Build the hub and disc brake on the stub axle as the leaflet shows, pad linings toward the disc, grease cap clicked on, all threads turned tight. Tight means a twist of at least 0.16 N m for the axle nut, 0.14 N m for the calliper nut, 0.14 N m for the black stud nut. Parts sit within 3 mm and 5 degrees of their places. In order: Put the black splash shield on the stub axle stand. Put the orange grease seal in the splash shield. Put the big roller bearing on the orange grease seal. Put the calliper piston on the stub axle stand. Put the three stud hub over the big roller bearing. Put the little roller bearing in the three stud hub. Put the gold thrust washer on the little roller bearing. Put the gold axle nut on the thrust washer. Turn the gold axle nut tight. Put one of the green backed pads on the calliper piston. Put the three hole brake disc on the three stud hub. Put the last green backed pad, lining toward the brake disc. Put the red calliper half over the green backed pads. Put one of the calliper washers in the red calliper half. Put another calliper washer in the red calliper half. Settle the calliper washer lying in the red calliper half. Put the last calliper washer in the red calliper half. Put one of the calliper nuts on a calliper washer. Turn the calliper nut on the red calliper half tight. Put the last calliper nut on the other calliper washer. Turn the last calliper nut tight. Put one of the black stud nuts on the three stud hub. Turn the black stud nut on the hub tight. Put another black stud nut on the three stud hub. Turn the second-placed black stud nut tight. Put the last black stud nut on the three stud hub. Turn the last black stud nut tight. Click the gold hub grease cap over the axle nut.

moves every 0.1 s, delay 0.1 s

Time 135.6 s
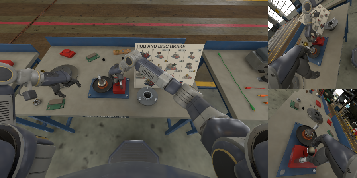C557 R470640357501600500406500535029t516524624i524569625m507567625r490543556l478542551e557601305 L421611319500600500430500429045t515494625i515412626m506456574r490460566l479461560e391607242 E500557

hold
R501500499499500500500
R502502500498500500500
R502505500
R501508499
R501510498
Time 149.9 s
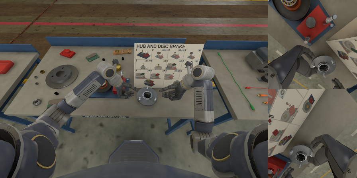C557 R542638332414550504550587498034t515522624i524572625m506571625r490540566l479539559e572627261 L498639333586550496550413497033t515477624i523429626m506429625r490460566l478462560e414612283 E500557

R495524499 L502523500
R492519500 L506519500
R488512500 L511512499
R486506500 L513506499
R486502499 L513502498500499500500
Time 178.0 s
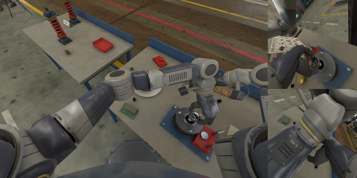C557 R576611319500600500429500571030t515525624i524570625m507570625r490540566l478539560e613598239 L570621290500600500451500587038t515480624i524428625m506427625r490458556l478458551e486578304 E500557

L497501499502500500500
L498505499
L498510499
L499512499
L499513499
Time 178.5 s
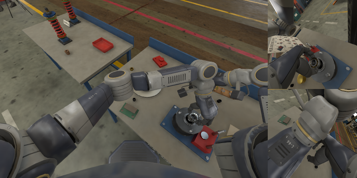C557 R576611319500600500429500571030t515525624i524570625m507570625r490540566l478539560e613598239 L570623290500600502451498587038t515480624i524428625m506427625r490458556l478458551e485579304 E500557

L499513498501500500500
L498510498
hold
L499502499t502470491i499514497m499513497r500499500
hold
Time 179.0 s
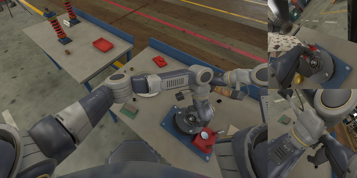C557 R576611319500600500429500571030t515525624i524570625m507570625r490540566l478539560e613598239 L570628290500600503451497587037t516480624i524428625m506428625r490458556l478458551e485582303 E500557

hold
hold
L499500498
L500500498
L501501499
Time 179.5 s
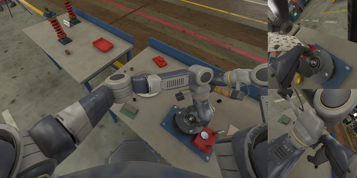C557 R576611319500600500429500571030t515525624i524570625m507570625r490540566l478539560e613598239 L570629290500600503451497587037t516479624i525427626m505427625r490457556l478458551e485582303 E500557

L501500500
L500500501
L499500501
L498500501
L498500500
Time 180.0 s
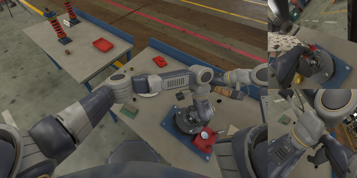C557 R576611319500600500429500571030t515525624i524570625m507570625r490540566l478539560e613598239 L570629290499600503451497587037t516479624i525427626m505427626r490457556l478458551e485582303 E500557

L498500499
L498500498
L499500497
L499500498
L500500499
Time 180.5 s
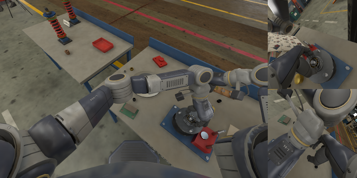C557 R576611319500600500429500571030t515525624i524570625m507570625r490540566l478539560e613598239 L570629290500600503451497587037t516479624i525427626m505427626r490457556l478458551e485582303 E500557

hold
L499500499500500500500
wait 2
Lt500485497i499508498m501507498
Lt499500500i500501500m500501500
L499499499t500501500i500499500m500499500
L499497499t500502500i500497500m500497500e501495501
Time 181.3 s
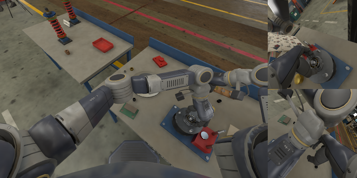C557 R576611319500600500429500571030t515525624i524570625m507570625r490540566l478539560e613598239 L570629290499600503451497587039t515481624i525426626m505427626r490457556l478458551e485582303 E500557

L499491500t500503500i500496500m500496500e501493502
L499485499t500507500i499493500m500493500r500501502l500501501e502493502
L499480498t500505500i499495500m501495500r500500504l501503503e502492502
L499479499i499498500r500501504l500501504e502488503
L499487499r500503504l500501503e502493501
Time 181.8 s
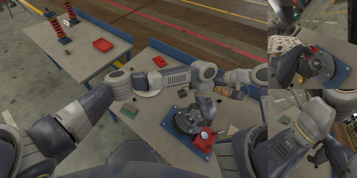C557 R576611319500600500429500571030t515525624i524570625m507570625r490540566l478539560e613598239 L570622290500600503451497587053t515487624i524419626m505419626r490457559l478460553e485579304 E500557

Lr500502504l500499504
Lt500499500r500502504l501501504
Lr500500502l501501504
Lr500500502
hold
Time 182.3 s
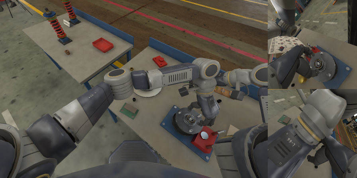C557 R576611319500600500429500571030t515525624i524570625m507570625r490540566l478539560e613598239 L570620290499600503451497587052t515487624i524419626m506419626r490460564l479461559e485577305 E500557

L498499499r500500502
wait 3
Lt500492500i500509500m501509500
Lt500488500i500512500m501513500
Lt500489500i500513500m500513500
Lt500490500i500507500m500507500
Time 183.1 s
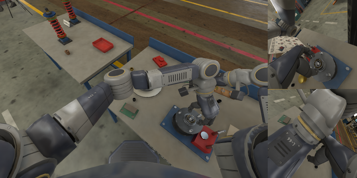C557 R576611319500600500429500571030t515525624i524570625m507570625r490540566l478539560e613598239 L570620290499600503451497587038t515480625i524427626m507427626r490460566l479461560e485577305 E500557

Lt500497500i500505500m500505500
Lt500496500
Lt500496499i499504499m500504499r500500499
Lt501487497i499507498m499507497r500500498l500499498
Lt499499500i500500499m500500499r500499500l500499500
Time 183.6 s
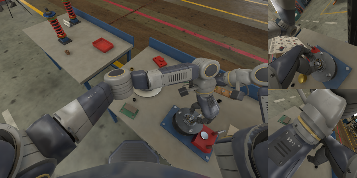C557 R576611319500600500429500571030t515525624i524570625m507570625r490540566l478539560e613598239 L570620290499600503451497587019t516471624i524436626m507436626r490460566l479461560e485577305 E500557

Lt499503501i500498501l500500501
Lm500496501r500500501
hold
hold
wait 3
L499503499
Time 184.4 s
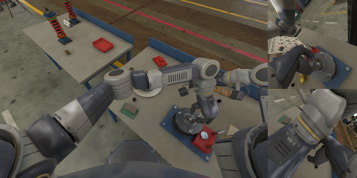C557 R576611319500600500429500571030t515525624i524570625m507570625r490540566l478539560e613598239 L570620290499600503451497587019t515470625i523437626m506436625r490460566l479461560e485577305 E500557

L499509499
L499513499
L499514499
L498511499
hold
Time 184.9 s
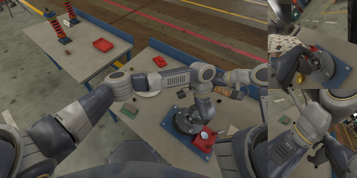C557 R576611319500600500429500571030t515525624i524570625m507570625r490540566l478539560e613598239 L570626290499600503451497587019t515470625i523437626m506436625r490460566l479461560e485580304 E500557

hold
L499501499
L499503498
L499506498
L499508499t501500500i501499500
L500506499
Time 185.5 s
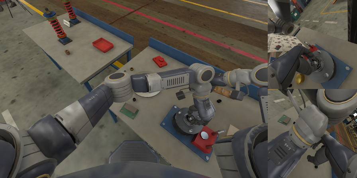C557 R576611319500600500429500571030t515525624i524570625m507570625r490540566l478539560e613598239 L570627290499600503451497587019t515471625i523437626m506436625r490460566l479461560e485581304 E500557

L500506500
L499508500t500499500i500499500m500499501
L498508500
L497510501
L497510500t500498499i500498500
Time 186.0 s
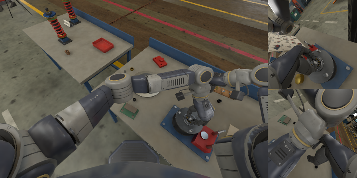C557 R576611320500600501429500571030t515525624i524570625m507570625r490540566l478539560e613598239 L570628291500600503451498587019t515471625i524437625m506437625r490460566l479461560e485581303 E500557

L497510499m501499501
L497509498m501499502
L498509498t500498500m501499501
L498509499t501491498i500502500m500502499r500500498l500500498
L498510500t501483496i499505499m499506498r500500497l501500497
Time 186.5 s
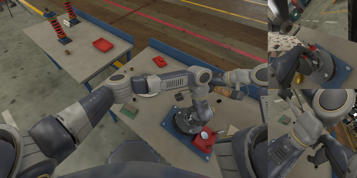C557 R576611320500600500429500571030t515525624i524570625m507570625r490540566l478539560e613598239 L570630290500600502451498587018t515471624i524437624m507438625r490460566l479461560e485582303 E500557

L498511500t502481494i499507498m499507497
Lt501486495i499505499m500504498r500500497l501499497
Lt501490497i500504500m500501500r500500497
Lt500494499i500502500m500499501l500500498
Lt500496499i500500501m500498501r500500497l500500498
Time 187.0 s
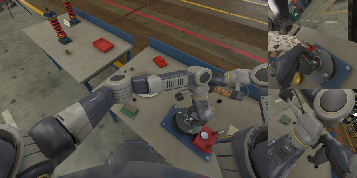C557 R576611320500600500429500571030t515525624i524570625m507570625r490540566l478539560e613598239 L570630291500600502451498587010t516466623i523439624m506442623r491460562l479460556e485582303 E500557

Lt500498500i500499501m500497501l500500498
L499500499500500500500t500499500
L499499499501500501500t500499500i500499500m500501500r500500501l500500501
L498497499t500500499
L497486498t500502500i500498500m500500499
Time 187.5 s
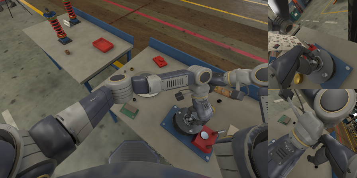C557 R576611319500600500429500571030t515525624i524570625m507570625r490540566l478539560e613598239 L570630290499600502450498587012t516467624i523440624m506440624r491460559l479460554e485582303 E500557

L497476498t500503500i500496500m500497500
L498476498t500504500i500495500m500495500
L499483499t500513501i501487501m500486501r500500502l500500502
L499491499t500516501i501485501m500483501l500500503
L499497499m500486501r500500502
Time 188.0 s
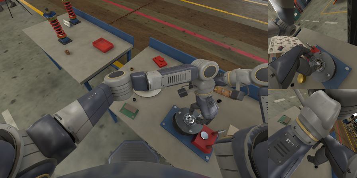C557 R576611319500600500429500571030t515525624i524570625m507570625r490540566l478539560e613598239 L569621290499600503450497587024t516473624i523432624m506434624r491460561l479460555e485579304 E500557

Lt500507500i500494500r500500502l500500502
hold
Lt500502500m500499500r499500502l500500501
hold
Rt500496501i500505501m499496498 Li500499500r500500502l500501501
Rt500485502i498517502m498484487
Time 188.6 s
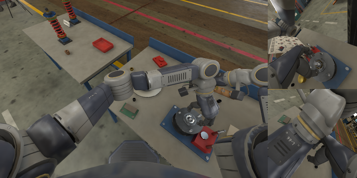C557 R576611319500600500429500571030t515525624i524570625m507570625r490540566l478539560e613598239 L569620290499600503451497587051t515486624i524420625m506420625r490460565l478460559e485578304 E500557

Rt500473501i494528500m499474467
Rt500469498i493528497m500481462 Ll501500500
Rt500478496i494518496m501492470
Rt500489497m501499482
hold
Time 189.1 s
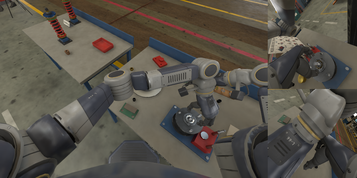C557 R576611319500600500429500571067t515491624i517603625m506544584r490540566l478539560e613598239 L569620290499600503451497587052t515487624i524420625m506420625r490460566l479461559e485578304 E500557

Rm500500495
hold
hold
hold
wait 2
R506504503500505500500t500514502i500485502 L489499501501498500500
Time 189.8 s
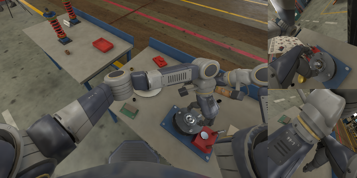C557 R576611319500600500429500571071t515488623i515605624m506544574r490540566l478539560e613598239 L569620290499600503451497587052t515487624i524420625m506420625r490460566l479461559e485578304 E500557

R515509507500511500500t500516500i499482497 L477498503501495500500e475505513
R524515512501518500500t500515497i500485495 L462497507500491500500
R530518516501525499500t500511491i500487484 L449496510499487500500
R532520516501530499500t501512484i501490486 L440496512499483500500
R532520516501533499500t501508488i500497493e490511494 L435495512500480500500e428519505
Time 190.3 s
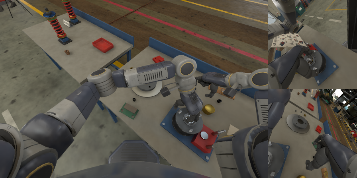C557 R588618326500600501455499589037t515509618i515580614m506544574r490540566l478539560e610602236 L551619294499600503437497578052t515487624i524420625m506420625r490460566l479461559e467584311 E500557

R532519515501534499500t500504492i501499497 L433495511500477500500e426517497
R531518515501534499500t499502500i500498499 L433495511500475500500e427517488
R529517515502533499500t500509499i502489496m500500498r500500498l501501498 L434495512500475500500e430517479
R528516515502533499500t500503499i500498499m501500500r500499500l501500499 L434496513499474500500e434517470
R528516514501534499500t501499498i500503500m500500501r500500501l501500500 L433496513499473500500e438516461
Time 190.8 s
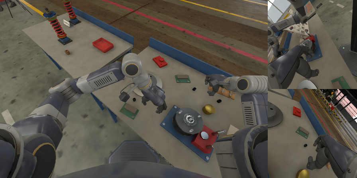C557 R605629335502600502515498599023t516520608i517572607m506544573r490540565l479539559e605608235 L516616301499600503410498543052t515487624i524420625m506420625r490460566l479461559e428594306 E500557

R527517514501534499500t500496499i499506501l500500501 L433496513500472500500e443515454
R527517514501534499500 L433496513500472501500e450513449
R528517515501534499500 L433496513499472501500e459511445
R529517515501534499500 L432495513499473500500e467510443
R530517515501534499500 L432496513500473500500e475508443
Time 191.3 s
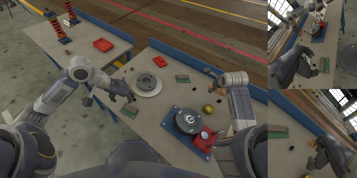C557 R621639343503600501571497571028t516517607i516577607m506544575r490540566l479539560e602612246 L480614308500600501400500491052t515487624i524420625m506420625r490460566l479461559e399603280 E500557

R532518517501534498500 L433496513500474501500
R533519518501533498500 L433496513499476501500
R534520518501531499500 L433496514499477500500
R533519517502529499500 L433496514500478500500e493498467
R527515514502522499500 L437496512500481501500e493494475
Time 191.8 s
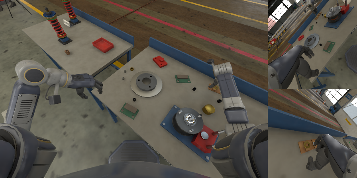C557 R639650352505600500598496518028t516517607i516577607m506544575r490540566l479539560e601608266 L445612315500600501415501447052t515487624i524420625m506420625r490460566l479461559e391607252 E500557

R519510510501514499500 L444496510500485501500e494494484
R510504505500508499500 L458497507500490500500e496495491
R503501502 L472498505500493500500
R500499500501500500500 L485499502
R500499499
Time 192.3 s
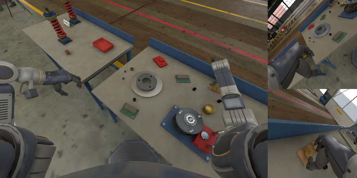C557 R646654356506600499600494499028t516517607i516577607m506544575r490540566l479539560e600602278 L421610320500600501429501429052t515487624i524420625m506420625r490460566l479461559e389604243 E500557

hold
L501499499
hold
hold
L501500499
hold
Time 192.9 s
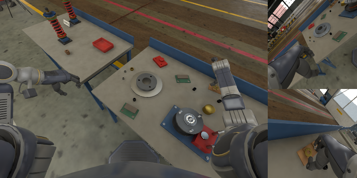C557 R646654356505600500600495499028t516517607i516577607m506544575r490540566l479539560e600603278 L421610320500600501429500430052t515487624i524420625m506420625r490460566l479461559e388604243 E500557

hold
hold
R501507499
R501514498
R500517498
R500515499
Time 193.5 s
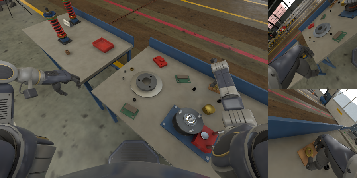C557 R646657356505600500600495499028t516517607i516577607m506544575r490540566l479539560e600603278 L421610320500600501429500430052t515487624i524420625m506420625r490460566l479461559e388604243 E500557

R500509500
hold
L500499499
hold
Rt501505499i501496500
Rt501506499i501495500 L500500499
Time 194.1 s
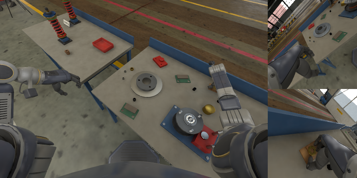C557 R646661356505600500600495499028t516517607i516577607m506544575r490540566l479539560e599604279 L421610320500600501429500430052t515487624i524420625m506420625r490460566l479461559e388604243 E500557

Ri501495500
Ri500495500
Rt500501500i500495500
Rt500499500i500495500
Rt499498500i500499500
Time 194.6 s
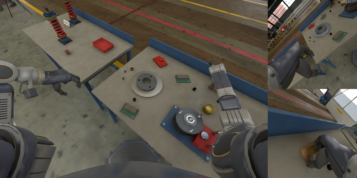C557 R646661356505600500600495499019t517522606i517569608m506544575r490540566l479539560e599604279 L421610320500600501429500430052t515487624i524420625m506420625r490460566l479461559e388604243 E500557

Rt500501500i501498499m500500498r500500498l500500498
Rm500500497r500500497
Rt501505499i501496499m500500497r500500497l501500497
Ri500496499m500500497r500500497
Rm500500497r500500497l501501498
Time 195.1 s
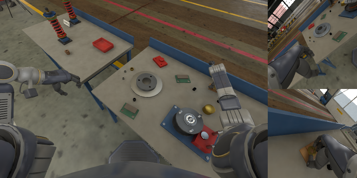C557 R646661356505600500600495499018t517523606i518568607m506544571r490540563l479539557e599604279 L421610320500600501429500430052t515487624i524420625m506420625r490460566l479461559e388604243 E500557

Rm500500497r500500497l500500498
R500499499m500500497r500500497l500500498
R500497499m500500497l500500498
R500493499
R500490499t499502499m500501498r500501499l500501498
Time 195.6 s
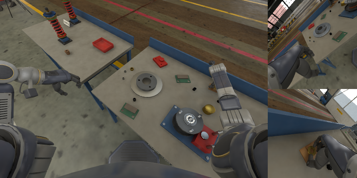C557 R646660356505600500600495499017t518524606i517569608m506544567r490540559l479540554e599604279 L421610320500600501429500430052t515487624i524420625m506420625r490460566l479461559e388604243 E500557

R500488499
R499483499500497500500e507495497
R496476499500493500500i501495498m500500499r500501499l500501500
R486467498500488500500
R473460499500483500500
